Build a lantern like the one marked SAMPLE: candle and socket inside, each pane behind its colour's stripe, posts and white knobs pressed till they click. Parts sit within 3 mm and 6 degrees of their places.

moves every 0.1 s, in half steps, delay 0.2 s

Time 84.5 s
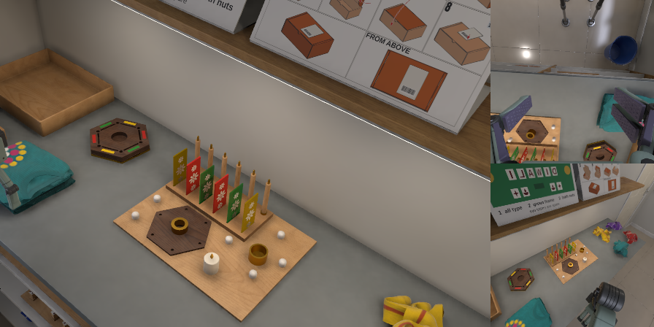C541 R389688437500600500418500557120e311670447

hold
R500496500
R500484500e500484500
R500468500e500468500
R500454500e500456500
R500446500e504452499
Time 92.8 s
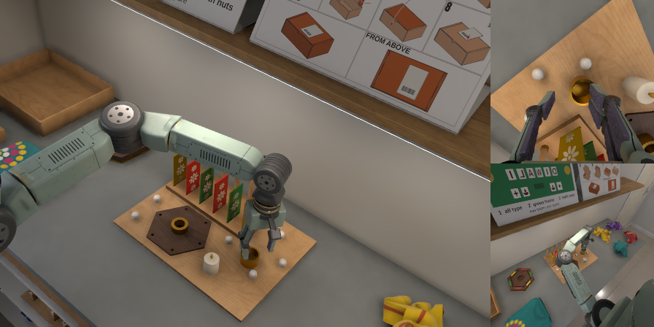C541 R530740454498600499403497474052e447679486

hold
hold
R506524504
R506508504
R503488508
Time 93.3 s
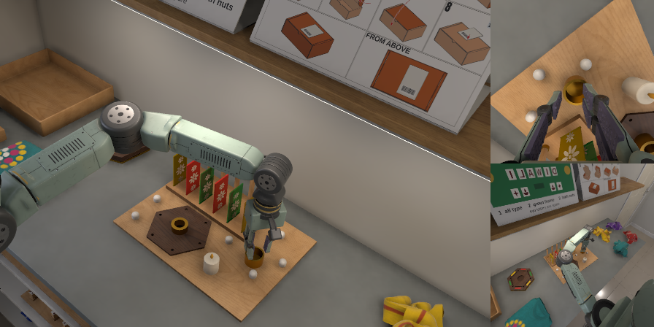C541 R531740454498600499403498474035e448679486

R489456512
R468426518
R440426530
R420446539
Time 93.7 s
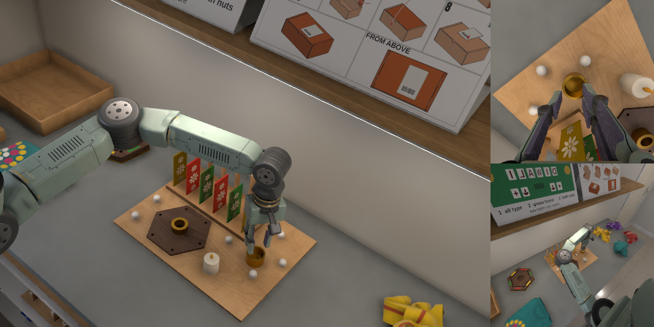C541 R529734456499600500404499474034e446677487

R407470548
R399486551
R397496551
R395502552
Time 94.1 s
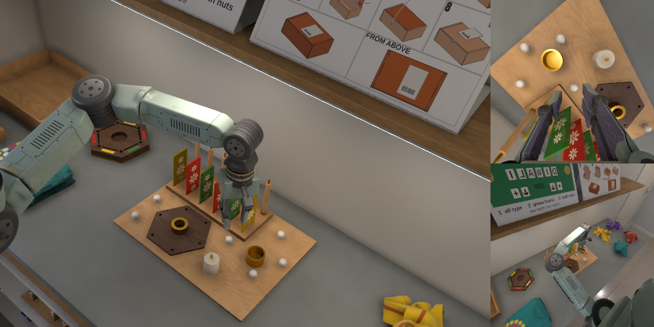C541 R512724464501600500404501474034e430669496

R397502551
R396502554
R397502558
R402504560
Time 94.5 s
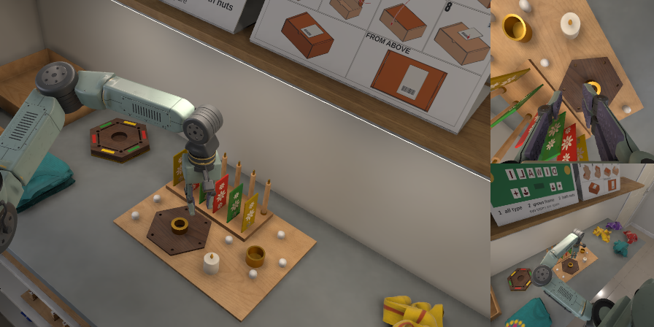C541 R490724475501600500403501474034e408668505

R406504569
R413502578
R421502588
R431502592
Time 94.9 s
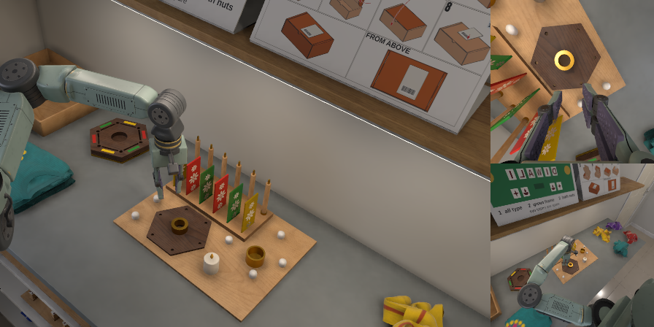C541 R470725488501600500404501474034e384670509

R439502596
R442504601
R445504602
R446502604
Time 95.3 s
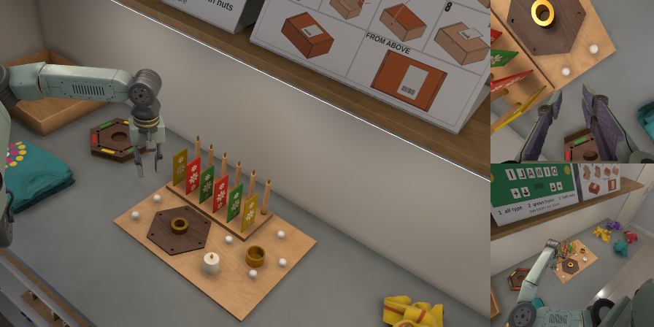C541 R455725508500600499403500474034e367673508

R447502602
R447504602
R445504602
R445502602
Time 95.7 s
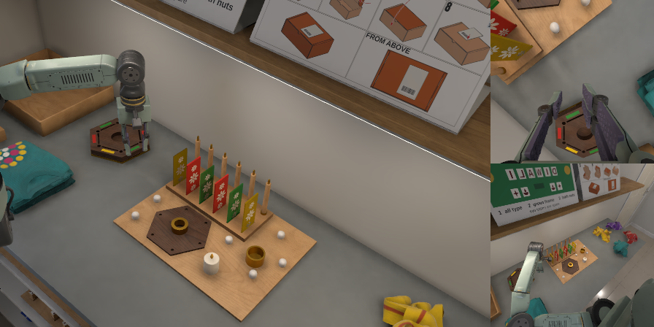C541 R444726530500600499404500474034e358677507

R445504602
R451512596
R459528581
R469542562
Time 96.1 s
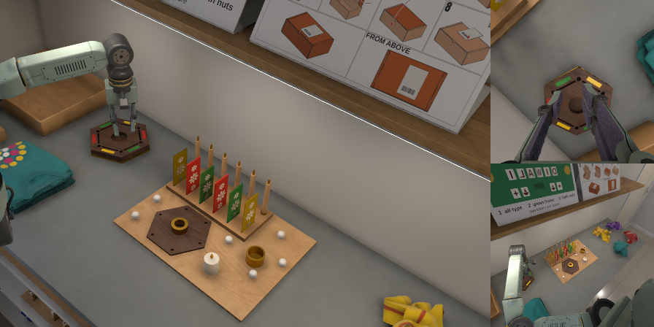C541 R432726551500600499404500474034e355679506

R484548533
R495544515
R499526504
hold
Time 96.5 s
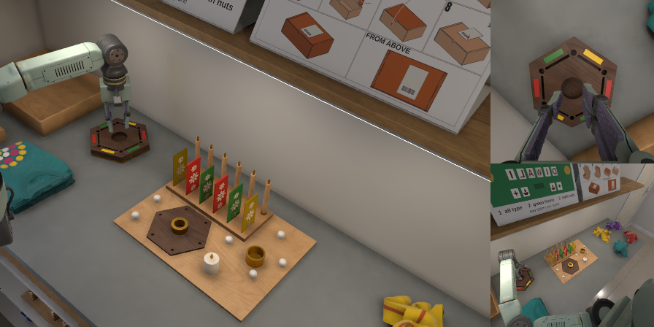C541 R426735562500600499404500474034e355683507

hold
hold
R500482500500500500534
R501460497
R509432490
